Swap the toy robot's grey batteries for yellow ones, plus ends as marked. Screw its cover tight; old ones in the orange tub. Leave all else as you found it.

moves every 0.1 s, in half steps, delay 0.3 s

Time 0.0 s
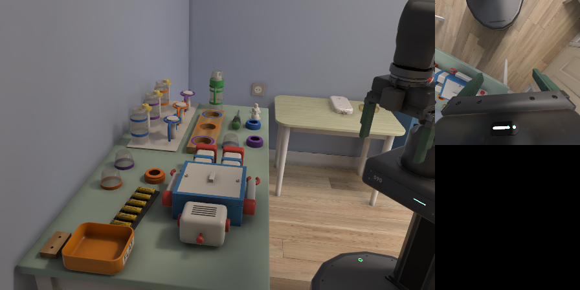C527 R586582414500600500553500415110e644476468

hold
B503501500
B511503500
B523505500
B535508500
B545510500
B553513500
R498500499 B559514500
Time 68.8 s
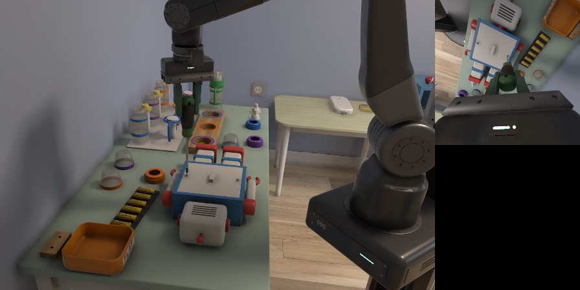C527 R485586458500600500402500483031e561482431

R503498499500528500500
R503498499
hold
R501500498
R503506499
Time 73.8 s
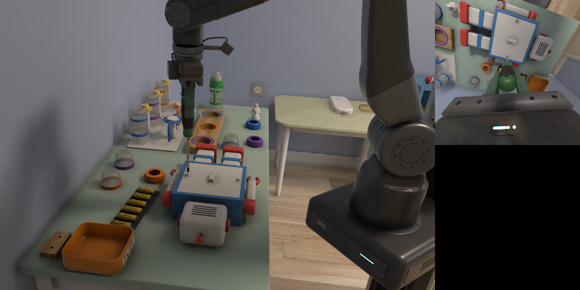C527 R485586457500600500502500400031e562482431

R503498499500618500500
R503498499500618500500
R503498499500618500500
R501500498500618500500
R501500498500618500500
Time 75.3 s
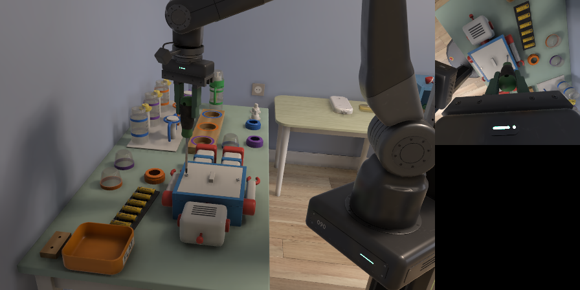C527 R485588457500600500410500543031e561482431

R499506497499382502500
R500506496499382502500
R500506496498382499500
R500506496498380499500
R500506496498380499500
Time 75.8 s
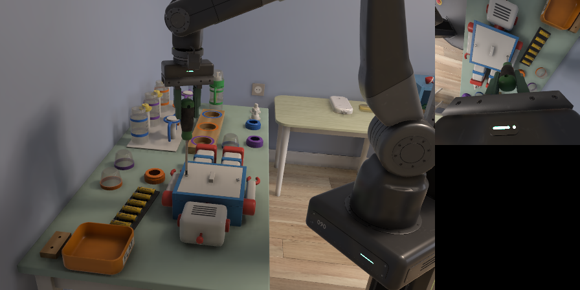C527 R485588458500600500413500450031e560482432

R503506495498382499500
R503506495498382499500
R503506495498380499500
R505506496498380499500
R505506496498382499500
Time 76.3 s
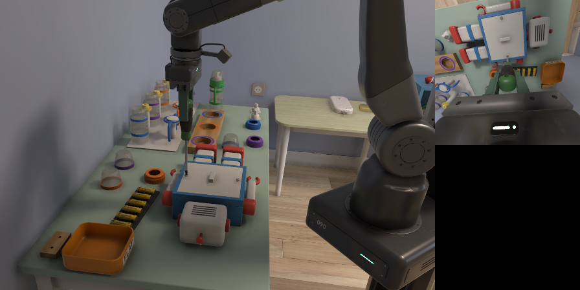C527 R484588457500600500504500400031e560483431

R505506496500382500500
R504506497501380498500
R505506498501380498500
R504506500501382498500
R504506500500382500500
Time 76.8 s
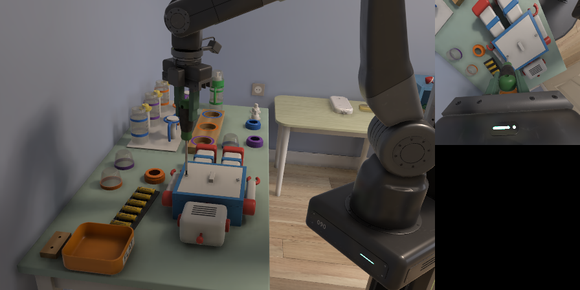C527 R485588457500600501590501457031e560482431

R504506500501380498500
R504506500500380500500
R504506500500382500500
R504506502500390500500
R502506501500430500500
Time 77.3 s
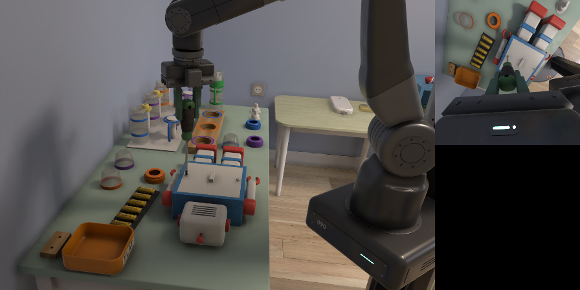C527 R485588457500600500580500560031e561482431

R503506499500472500500
hold
hold
R501494498500506500500
R501484498500518500500
